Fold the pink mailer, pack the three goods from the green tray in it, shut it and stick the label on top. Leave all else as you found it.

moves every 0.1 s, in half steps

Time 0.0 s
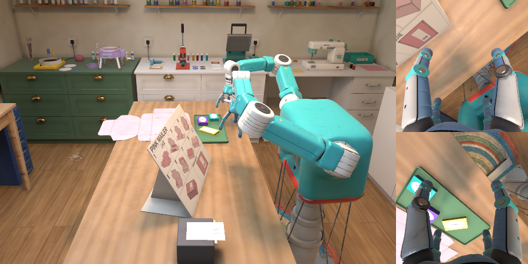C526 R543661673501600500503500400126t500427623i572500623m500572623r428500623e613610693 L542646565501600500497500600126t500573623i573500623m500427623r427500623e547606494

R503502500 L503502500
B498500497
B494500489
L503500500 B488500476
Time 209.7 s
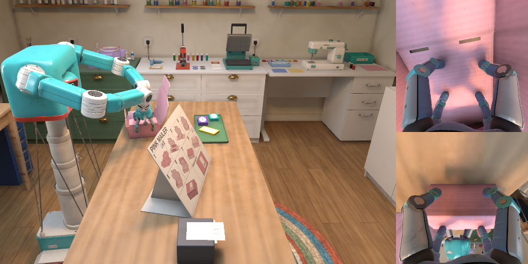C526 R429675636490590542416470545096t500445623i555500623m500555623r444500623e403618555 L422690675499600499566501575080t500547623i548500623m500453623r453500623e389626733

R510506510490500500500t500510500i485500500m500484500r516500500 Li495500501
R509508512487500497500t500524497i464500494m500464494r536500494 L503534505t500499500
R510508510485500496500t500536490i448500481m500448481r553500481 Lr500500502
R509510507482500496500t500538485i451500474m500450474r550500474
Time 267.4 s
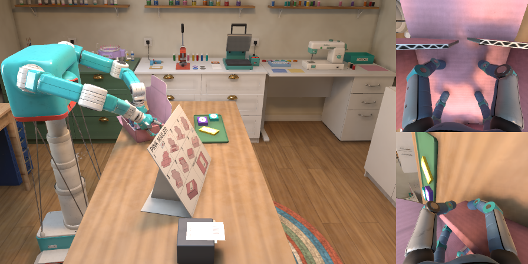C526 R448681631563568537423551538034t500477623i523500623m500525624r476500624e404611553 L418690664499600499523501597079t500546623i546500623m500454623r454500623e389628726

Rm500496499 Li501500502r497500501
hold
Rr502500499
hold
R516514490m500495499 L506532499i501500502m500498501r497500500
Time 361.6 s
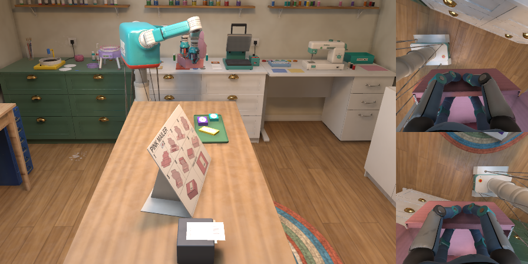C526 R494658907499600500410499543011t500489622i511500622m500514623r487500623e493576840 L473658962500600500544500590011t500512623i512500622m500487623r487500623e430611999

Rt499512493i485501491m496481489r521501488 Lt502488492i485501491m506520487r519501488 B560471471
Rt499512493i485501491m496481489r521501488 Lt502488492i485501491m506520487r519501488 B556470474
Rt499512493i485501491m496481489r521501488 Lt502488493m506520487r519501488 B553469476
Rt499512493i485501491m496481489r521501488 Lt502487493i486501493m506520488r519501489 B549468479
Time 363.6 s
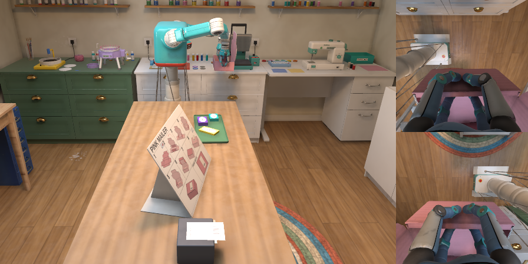C526 R550658888499600500427499569011t500489622i511500622m500514623r487500623e529575825 L546658946500600500568500573011t500511623i512500623m500487622r487500623e523611999

Rt499512493i485502492m495481490r521502488 Lt502487493i485501492m506520488r520502488
Rt499512493i485502492m495481490r521502488 Lt502487493m506520488r520502488
Rt499512493i485502492m495481490r521502488 Lt502488493i485501492m506520488r520502488
Rt499512493i485502491m495481489r521502488 Lt502488493m506520488r520502488
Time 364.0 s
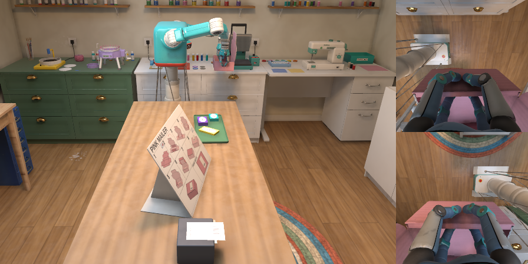C526 R550658887499600500427499569011t500489622i511500623m500514623r487500623e529575824 L546658946500600500569500573011t500511623i512500623m500487623r487500623e523611999

R497496500t499512493i485502491m495481489r521502488 L497496500t502488493m506520488r520502488 B503500500
Rt499512493i485502491m495481489r521502488 Lt502487493m506520488r520502488 B512500500
Rt499512493i485502491m495481489r521502488 Lt502488493m506520488r520502488 B525500495
Rt499512493i485502492m495480489r521502488 Lt502488493i485501492m506520488r520502488 B539500497
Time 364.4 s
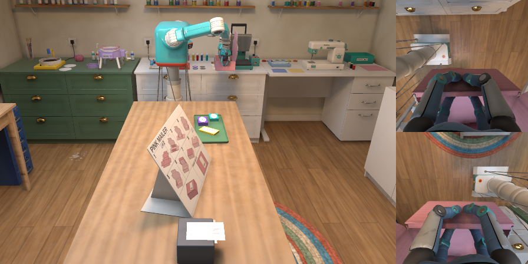C526 R554657886500600500429500570011t500489622i511500623m500514623r487500623e532575823 L551657944500600500570500571011t500511623i512500623m500487622r487500623e530611999

Rt499510494i489502493m495483490r518502490 Lt502488493i485501492m506520488r520502488 B549502511
Rt499508496i492502496m495486493r515502492 Lt502488493i485501492m506520488r520502488 B556503510
Rt499508495i492502495m495485492r516502491 Lt502488493i485501492m506520488r520502488 B559503507
Rt499508495i491502495m495486492r518501489 Lt502488493i486501492m506520488r520502488 B557503503
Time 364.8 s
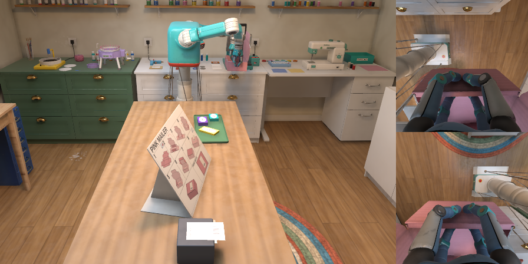C526 R579657888499600500427499569012t500488623i512500623m500514623r487500623e557575824 L576658946500600500569500573011t500512623i512500623m500487622r487500623e552611999

Rt499508495i491502495m495486492r518501489 Lt502488493i486501492m506520488r520502488 B553503501
Rt499508496i491501496m495486493r518501490 Lt502488493i485501492m506520488r520502488 B545503498
Rt499508496i491501496m495486493r517501491 Lt502488493i485501492m506520488r520502488 B533504496
Rt499509495i490501494m495485492r518501489 Lt502488493i486501492m506520488r520502488 B518504494
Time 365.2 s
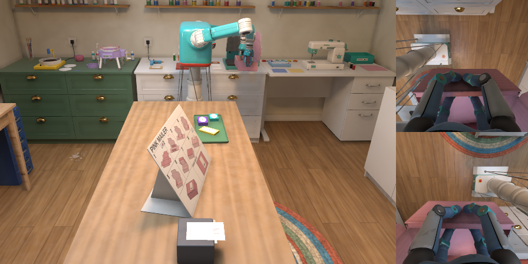C526 R599658890499600500426499568012t500488622i512500623m500514623r487500623e578575826 L595658948499600500567500574011t500512623i512500623m500487622r487500623e570611999

Rt499509495i491501495m496486493r518501490 Lt502488493i486501492m506520488r520502488 B507504490
Rt499509495i491501495m495486493r518501490 Lt502488493i486501492m506520488r520502488 B505503492
Rt499509496i491501496m495486493r518501490 Lt502487493i485501492m506520488r520502488 B508503492
Rt499509495i491501495m496486493r518501490 Lt502487493i485501492m506520488r520502488 B511503488
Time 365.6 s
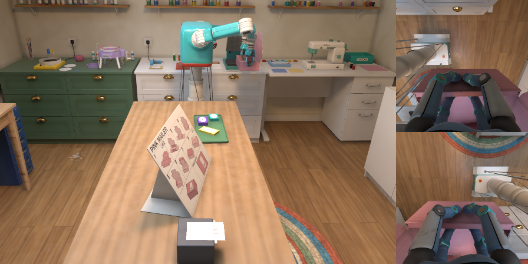C526 R601657888499600500427499569012t500488622i512500622m500514623r487500623e580575825 L597657947500600500569500573011t500511623i512500623m500487622r487500623e575611999

Rt499509495i491501495m496486493r518501490 Lt502487493i486501492m506520488r520502488 B515503482
Rt499509495i491501495m496486493r518501490 Lt502487492i486501492m506520488r520502487 B519502477
R496496499t499508495i491501495m496486493r517501490 L496496499t502487492i486501492m506520488r520502487 B523501471
Rt499508496i491501496m496486493r517501491 Lt502487492m506520488r520502488 B527500466
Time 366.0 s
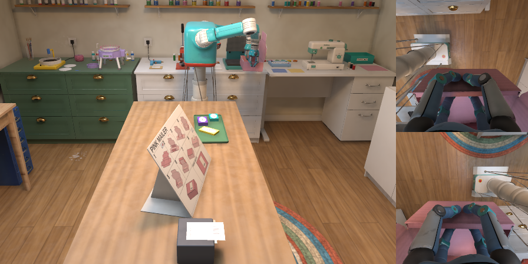C526 R608657886499600500429499570012t500488622i512500622m500514623r487500623e586575823 L605657945500600500570500571011t500511623i512500623m500487622r487500622e586611999

Rt499509495i491501495m496486493r518501490 Lt502488493i485501492m506520488r520502488 B532499462
Rt499509495i491501495m496486493r518501490 L501498498t502488493i485501492m506520488r520502488 B536498461
R501498498t499509495i490501495m496486493r518501490 Lt502488493i486501492m506520488r520502488 B539496460
Rt499509495i491501495m496486493r518501490 Lt502487493i486501493m506520489r520502488 B543495461
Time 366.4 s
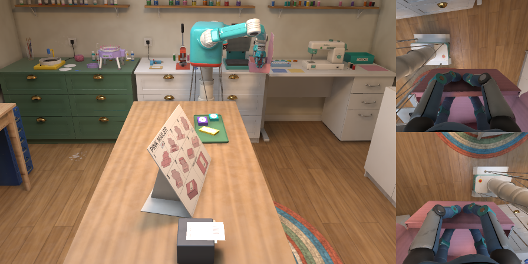C526 R621657875499600500437499578012t500488622i512500622m500514623r487500623e591576815 L625658933500600500578500563011t500512623i512500623m500487622r487500622e611611999

Rt499509495i491501495m496486493r518501490 Lt502487493i486501492m506520488r520502488 B547493465
Rt499509495i491501495m496486493r518501490 Lt502487493i485501492m506520489r520502488 B550492468
Rt499509495i491501495m496486493r518501490 Lt502487492m506520488r520502488 B553491470
R498498499t499509495i491501495m496486493r517501490 Lt502487493i485501492m506520488r520502488 B555491474
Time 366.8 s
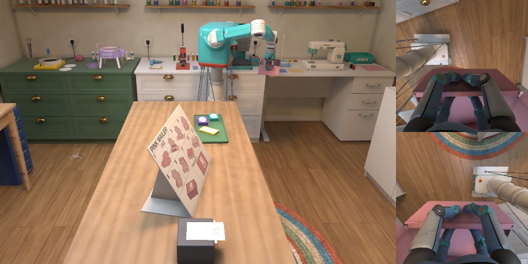C526 R636657858499600500449499586012t500488622i512500622m500514623r487500623e597576804 L648658915500600500586500551011t500512623i512500623m500487623r487500623e645611986

Rt499509495i490501495m496486493r517501490 Lt502487493i485501492m506520488r520502488 B559490476
Rt499509495i491501495m496486493r517501490 Lt502487493i485501492m506520488r520502488 B561489476
Rt499509495i491501495m496486493r517501490 Lt502487493i485501492m506520488r520502488 B564489473
Rt499509495i491501495m496486493r517501490 Lt502487492i485501492m506520488r520502488 B566488471
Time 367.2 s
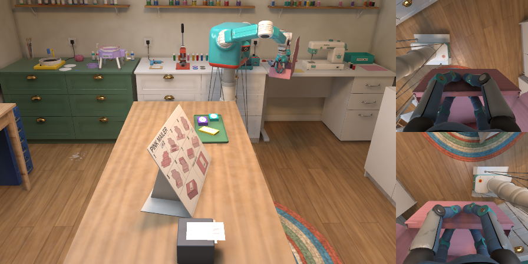C526 R652657838499600500462499593012t500488622i512500622m500514623r487500623e607576790 L673658893500600500592500538011t500512623i512500623m500487623r487500623e680611964

Rt499509495i491501495m496486493r517501490 Lt502487492i485501492m506520488r520502488 B569487471
Rt499509495i491501495m496486493r517501490 Lt502487493i485501492m506520488r520502488 B572486470
Rt499509495i490501495m496486493r517501490 Lt502487493m506520488r520502488 B574486468
Rt499509495i490501495m496486493r517501490 Lt502487493m506520488r520502488 B576485466
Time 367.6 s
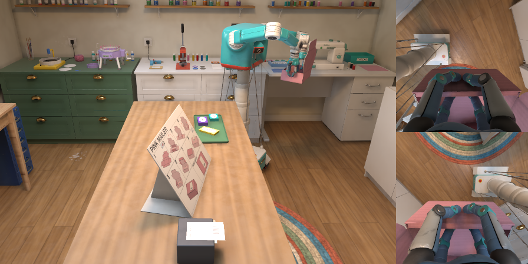C526 R668657813499600500477499597012t500488622i512500622m500514623r487500623e616576772 L697657864500600500597500523011t500512623i512500623m500487623r487500623e715611933

Rt499509495i491501495m496486493r517501490 Lt502487493i485501492m506520488r520502488 B577484466
Rt499509495i491501495m496486493r517501490 Lt502487492i485501492m506520488r520502488 B579483465
Rt499509495i490501495m496486493r517501490 Lt502487492i485501492m506520488r520502488 B579482464
Rt499509495i490501495m496486493r517501490 Lt502487492i485501492m506520488r520502488 B580482463
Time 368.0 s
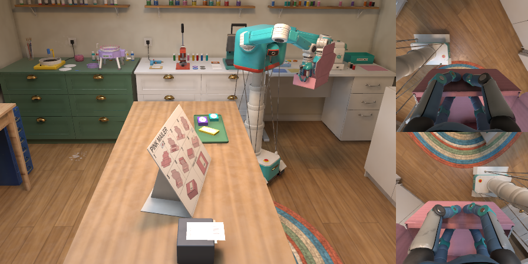C526 R682657784499600501494499600012t500488622i512500622m500514623r487500623e623576752 L719658829500600500600500506011t500511623i512500623m500487623r487500623e748611894

Rt499509495i490501495m496486493r517501490 Lt502487493m506520488r520502488 B579481464
Rt499510495i489501495m496485493r518501490 Lt502487493m506520488r520502488 B580480465
Rt499509495i490501495m496486493r517501490 Lt502487493m506520488r520502488 B579479465
Rt499509495i490501495m496486493r517501491 Lt502487493m506520488r520502488 B578478463
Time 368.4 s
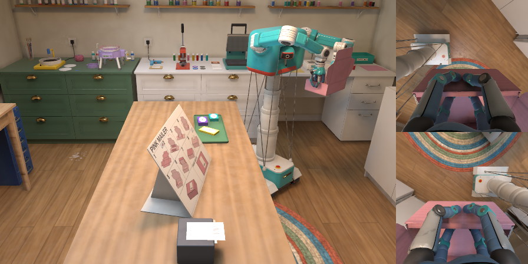C526 R692657753500600501509499600012t500488622i512500622m500514623r487500623e630576731 L735657793500600500600500492011t500511623i512500623m500487623r487500623e774611852

R504500495500500500500t499509495i490501495m496486493r517501491 L504500495t502487493m506520488r520502488 B578475449
Rt499510495i488501494m496484492r519501490 Lt502487492i485501492m506520488r520502488 B575479453
Rt499509495i490501495m496486493r517501490 Lt502487492i485501491m506520488r520502488 B576478460
Rt499509495i491501495m496486493r517501490 Lt502487492i485501492m506520488r520502488 B575477467
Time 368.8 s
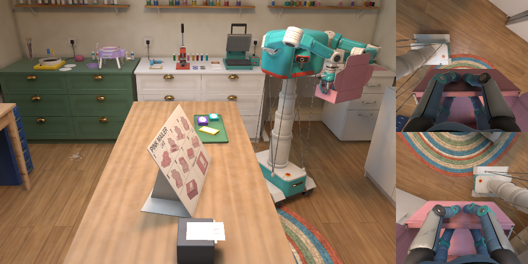C526 R695657719499600500528500596012t500488622i512500623m500514623r487500623e624576709 L745658749499600500596501472011t500511623i512500623m500487623r487500623e790611798

Rt499509495i491501495m496486493r517501490 Lt502487493i485501492m506520488r520502488 B572476472
Rt499509495i490501495m496486493r517501491 Lt502487493i485501492m506520488r520502488 B569475471
Rt499509495i490501495m496486493r517501491 Lt502487493m506520488r520502488 B567474471
Rt499509495i490501495m496486493r517501491 Lt502487492i485501492m506520488r520502488 B565473473
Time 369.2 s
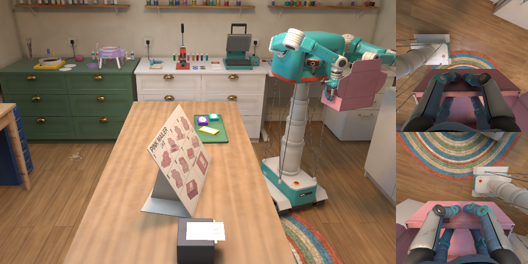C526 R691657689500600501542500591012t500488622i512500623m500514623r487500623e621576689 L746657711500600500591500458011t500512623i512500623m500487623r487500623e799611752

Rt499509495i490501495m496486493r517501490 Lt502487492m506520488r520502488 B562472475
Rt499509495i490501495m496486493r517501490 L497500500t502487492i485501492m506520488r520502488 B558471478
Rt499509495i490501495m496486493r517501490 Lt502487493m506520488r520502488 B555470480
Rt499509495i490501495m496486493r517501491 Lt502487493m506520488r520502488 B552469483
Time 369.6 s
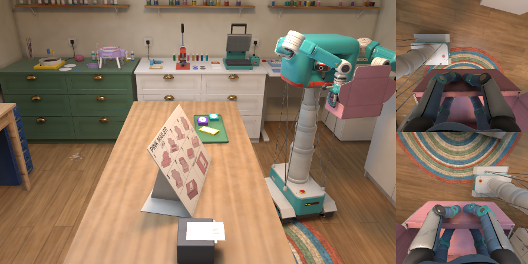C526 R685657663500600501554499584012t500488622i512500622m500514623r487500623e616576673 L742657677500600500584500446011t500511623i512500623m500487623r487500623e801611710

Rt499509495i490501495m496486493r517501491 Lt502487493m506520488r520502488 B549468485
Rt499509495i490501495m496486493r517501491 Lt502487493m506520488r520502488 B545468487
Rt499509495i490501495m496486493r517501490 Lt502487492m506520488r520502488 B541467489
Rt499510495i489501495m496486493r518501490 Lt502487492m506520488r520502488 B537466492
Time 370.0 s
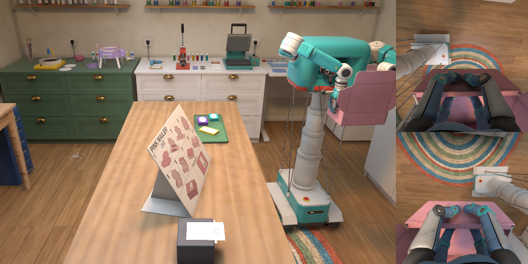C526 R678657642500600501563499578012t500488622i512500622m500514623r487500623e611576660 L736657651500600500578500437011t500511623i512500623m500487623r487500623e798611678

Rt499509495i490501495m496486493r517501490 Lt502487492m506520488r520502488 B533465495
Rt499509495i490501495m496486493r517501491 Lt502487492i485501491m506520488r520502488 B529465498
Rt499510494i488501493m496485491r519501489 Lt502487493m506520488r520502488 B526464501
Rt499512493i486501492m496483490r520501488 Lt502488493m506520488r520502488 B522463504
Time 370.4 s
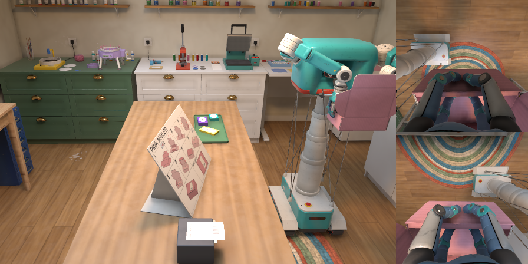C526 R672657629500600501569499573012t500488622i512500623m500514623r487500623e606576652 L731657633500600500573500431011t500511622i512500622m500487623r487500623e795611655

Rt499513492i484501490m495481489r522501486 Lt502488493i486501492m506520488r520502488 B518463507
Rt499511494i487501493m496484491r518501490 Lt502487493m506520488r520502488 B514462510
Rt499509495i491501495m496487493r514501492 Lt502487492i486501492m506520488r520502488 B511462513
Rt499509495i491501495m496487493 Lt502487493i485501492m506520488r520502488 B508462516
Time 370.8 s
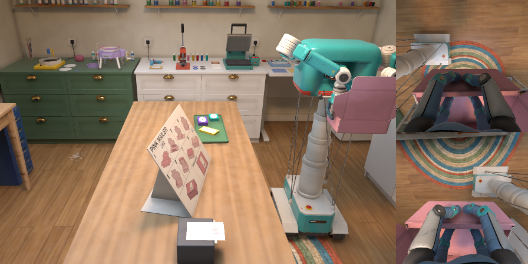C526 R669657623500600501572499570011t500489622i511500622m500514623r487500623e604576648 L727657625500600500570500429011t500511623i512500622m500487623r487500623e792611644

R498500503t499509495i491501495m496487493r516501491 Lt502487493i485501492m506520488r520502488
Rt499509495i490501495m496486493r518501490 Lt502487493m506520488r520502488 B504461519
Rt499509495i490501495m496486493r518501490 Lt502487492i485501492m506520488r520502488 B509463501
Rt499509495i489501495m496485493r518501490 Lt502487492i485501492m506520488r520502488 B520463506
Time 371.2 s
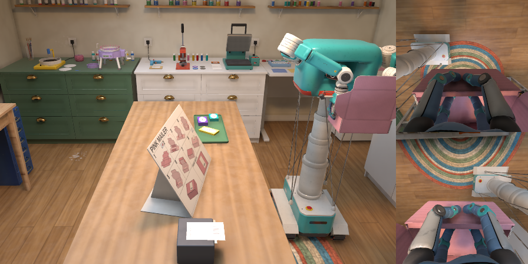C526 R669656622500600500571500570012t500489622i512500622m500514623r487500623e604576645 L728657624500600500570500429011t500512623i512500623m500487623r487500623e792611642

Rt499509495i490501495m496486493 Lt502487492i485501492m506520488r520502488 B529464517
Rt499509495i490501495m496486493r517501491 Lt502487493m506520488r520502488 B537465520
Rt499509495i490501495m496486493r517501491 Lt502487493m506520488r520502488 B545466521
Rt499509495i490501495m496486493r517501491 L496498505t502487493m506520488r520502488 B552467523
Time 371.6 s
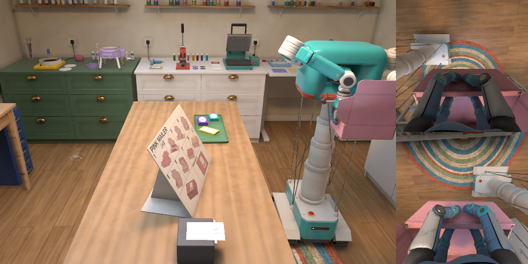C526 R668657608500600501572499569012t500489622i512500623m500514623r487500623e603576631 L727657609500600500570500428011t500511623i512500623m500487623r487500623e791611626

Rt499509495i490501495m496486493r517501491 Lt502487493m506520488r520502488 B558468523
Rt499509495m496486493 Lt502487492i484501491m506520488r520502488 B563469523
Rt499509495m496486493 Lt502487492m506520488r520502488 B567470524
R496500502t499509495i490501494m495486493r518501490 Lt502487492m506520488r520502488 B570471524
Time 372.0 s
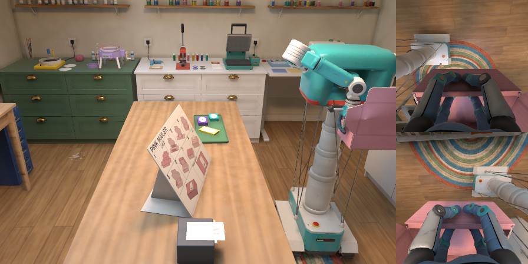C526 R667657579500600501572499569012t500489622i512500623m500514623r487500623e602576605 L726657580500600500570500428011t500511623i512500623m500487623r487500623e791611599

Rt499509495m496486493 Lt502487493i485501492m506520488r520502488 B571473524
Rt499509495i490501495m495486493r517501491 Lt502487493m506520488r520502488 B571474524
Rt499509495i490501495m495486493r517501491 Lt502487493m506520488r520502488 B570475525
Rt499509495i490501495m495486493r517501491 Lt502487493m506520488r520502488 B567476525
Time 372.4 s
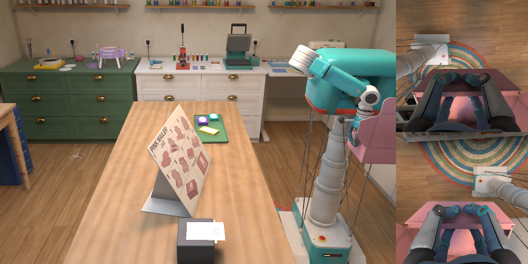C526 R667657549500600501572499569012t500489622i512500622m500514623r487500623e602576574 L725657550500600500570500428011t500512623i512500623m500487623r487500623e790611569

R498500503t499509495i490501495m495486493 Lt502487492m506520488r520502488 B562477525
Rt499509495i490501495m495486493 Lt502487492m506520488r520502488 B557478525
Rt499509495i490501495m495486493 Lt502487493m506520488r520502488 B551479525
Rt499509495i490501495m495486493 Lt502487493m506520488r520502488 B544480525
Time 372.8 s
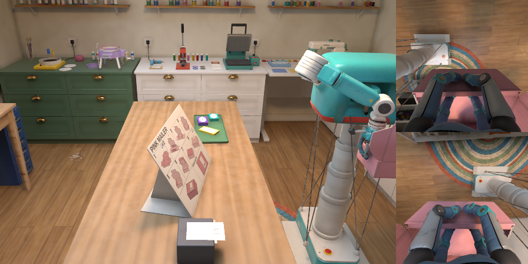C526 R666657524500600501572499569012t500489622i512500622m500514623r487500623e601576550 L725657525500600500570500428011t500511623i512500623m500487623r487500623e790611545

Rt499509495i490501495m495486493 Lt502487493m506520488r520502488 B537481525
Rt499509495i490501495m495486493 Lt502487493m506520488r520502488 B528481525
Rt499509495i490501495m495486493 Lt502487492m506520488r520502488 B518481525
Rt499509495i490501495m495486493 Lt502487492m506520488r520502488 B509481525
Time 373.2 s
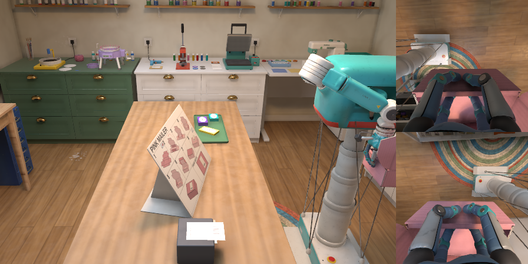C526 R666657512500600501572499570012t500489622i512500622m500514623r487500623e601576537 L725657513500600501570500428011t500512623i512500623m500487623r487500623e790611533

Rt499509495i490501495m495486493 Lt502487492m506520488r520502488
Rt499509496i490501495m495486493r517501491 Lt502487493m506520488r520502488
Rt499509496i490501495m495486493r517501491 Lt502487493m506520488r520502488
Rt499509495i490501495m495486493r517501491 Lt502487493m506520488r520502488
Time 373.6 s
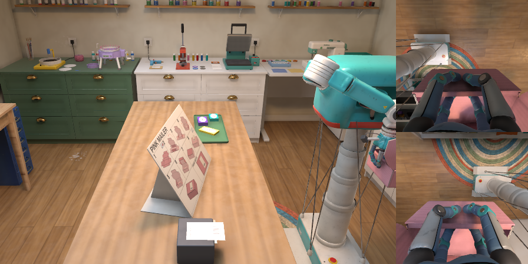C526 R670657511500600501569499573012t500488623i512500622m500514623r487500623e604576533 L729657514500600500573500431011t500512623i512500623m500487623r487500623e793611536

Rt499509495i490501495m495486493r517501491 Lt502487493m506520488r520502488
Rt499509495i490501495m495486493r517501491 Lt502487492m506520488r520502488
Rt499509495i490501495m495486493 Lt502487492m506520488r520502488
Rt499509495i490501495m495486493r517501491 Lt502487492m506520488r520502488
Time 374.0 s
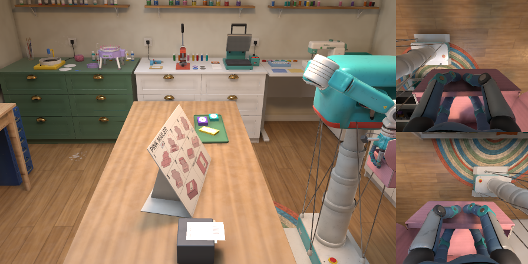C526 R670657510500600501569499573012t500489623i512500622m500514623r487500623e604576533 L729657514500600500573500431011t500511623i512500623m500487623r487500623e793611536

Rt499509495i490501495m495486493r517501491 Lt502487493m506520488r520502488
R498500503t499509495i490501495m495486493r517501491 Lt502487493m506520488r520502488 B500500500
Rt499509495i490501495m495486493r517501491 Lt502487493m506520488r520502488 B501500497
Rt499509495i490501495m495486493r517501491 Lt502487492i486501492m506520488r520502488 B503500491
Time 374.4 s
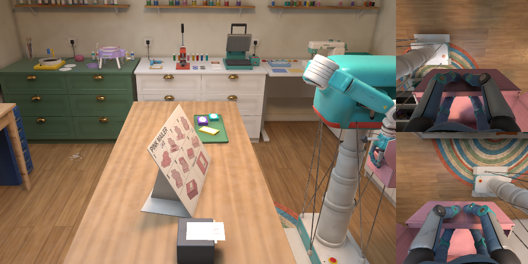C526 R670657510500600501569499572012t500489623i512500622m500514623r487500623e604576533 L729657514500600500573500431011t500512623i512500623m500487623r487500623e793611536

Rt499509495i490501495m495486493r517501491 Lt502487492i485501492m506520488r520502488 B505500483
Rt499509495i490501495m495486493r517501491 Lt502487492m506520488r520502488 B508499475
Rt499509495i490501495m495486493r517501491 Lt502487493m506520488r520502488 B510498468
Rt499509495i490501495m495486493r517501491 Lt502487493m506520488r520502488 B512497465
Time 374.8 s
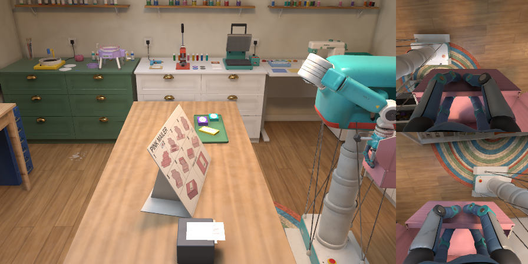C526 R664657510500600500573500568012t500489623i512500622m500514623r487500623e599576537 L723657510500600500568500427011t500511623i512500623m500487623r487500623e787611526

R496502499t499509495i490501495m495486493r517501491 L496502499t502487493m506520488r520502488 B514496459
Rt499509495i490501495m495487493r517501491 Lt502487492m506520488r520502488 B517494455
Rt499509495i490501495m495487493r517501491 Lt502487492m506520488r520502488 B519493451
Rt499509495i490501495m495487493r517501491 Lt502487492m506520488r520502488 B520491452
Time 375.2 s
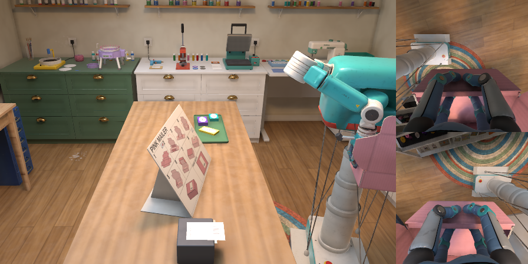C526 R646657509500600500585499553012t500489623i512500622m500514623r487500623e588576547 L704657499500600500553500415011t500511623i512500623m500487623r487500623e771611504

Rt499509495i490501495m495487494 Lt502487493m506520488r520502488 B522489450
Rt499509495i490501495m495487494 Lt502487493m506520488r520502488 B524486449
R496502502t499509495i490501495m495487494 L494500501t502487493m506520488r520502488 B526484447
Rt499509495i490501495m495486493 L494500501t502487492m506520488r520502488 B527482444
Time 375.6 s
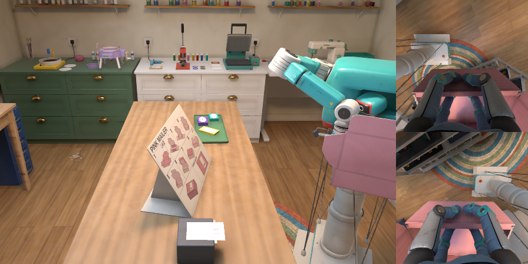C526 R628657512500600500593499536012t500489623i512500622m500514623r487500623e576576562 L683657490500600500536500407011t500512623i512500623m500487623r487500623e746611480

Rt499509495i490501495m495486493 Lt502487492m506520488r520502488 B529480441
Rt499509495i490501495m495487493 Lt502487492i486501492m506520488r520502488 B529477422
R486510489t499509495m495487493 Lt502487493m506520488r520502488 B528475416
Rt499509495m495487493 L486514482t502487493i485501492m506520488r520502488 B525471423
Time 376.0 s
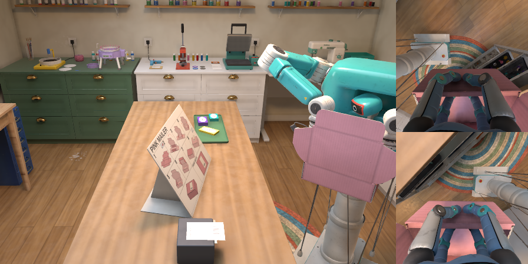C526 R607656517500600499599500515012t500488623i512500622m500514623r487500623e568577575 L656656485500600499515499401011t500511622i512500623m500487623r487500623e715611458

Rt499509495m495487493 Lt502487493m506520488r520502488 B525468428
Rt499509495m495487494 Lt502487493m506520488r520502488 B527467432
R524488511t499509495m495487494 Lt502487492i486501492m506520488r520502488 B528463447
Rt499509495m495487494 Lt502487492m506520488r520502488 B527460454
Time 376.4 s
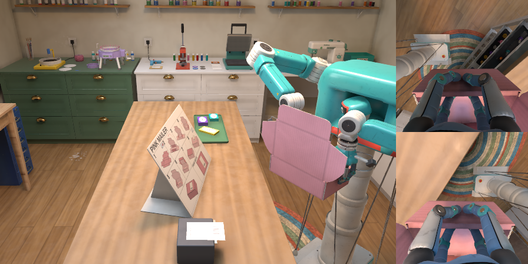C526 R584656531500600500599500486012t500488623i512500622m500514623r487500623e564576595 L620656486500600500486500401011t500512623i512500623m500487623r487500623e677612444

Rt499509495m495486493 Lt502487492m506520488r520502488 B526458450
Rt499509495m495486493 Lt502487493m506520488r520502488 B524458448
Rt499509495m495486493 Lt502487493m506520488r520502488 B521457451
Rt499509495m495487493 Lt502487493m506520488r520502488 B519454464
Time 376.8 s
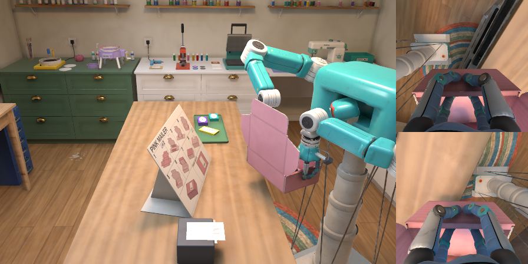C526 R566657545501600500594499465012t500488623i512500622m500514623r487500623e562576611 L592657493501600500465500406011t500512623i512500623m500487623r487500623e640612440

Rt499509495m495487493 L509498502t502487492m506520488r520502488 B518452474
Rt499509495m495487493 L500502500t502487492m506520488r520502488 B515450478
Rt499509495m495487493 Lt502487492i486501492m506520488r520502488 B512449481
Rt499509495m495487494 Lt502487493i485501492m506520488r520502488 B510448489
